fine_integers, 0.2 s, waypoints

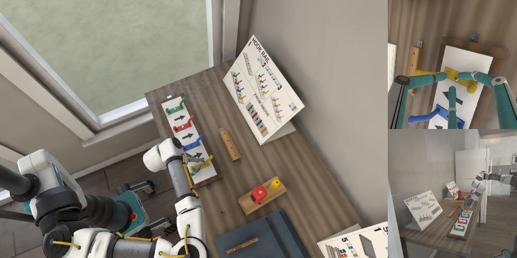R 543 -126 62, 49 -9 -87, -78 41 -48, 24, tips 0 -18 200, 16 10 200, -16 9 199. Base. Camera 429 -459 1176, 15 40 -90, 85 -51 -9
54269,-12598,6175,-14523,22955,-4875,2409,0,-1831,19950,1554,959,19974,-1626,937,19949,0,0,0

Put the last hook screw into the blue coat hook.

54436,-12510,6850,-13748,26159,-1942,2437,0,-1879,19887,1543,957,19978,-1553,870,19978,-7,-5,-2
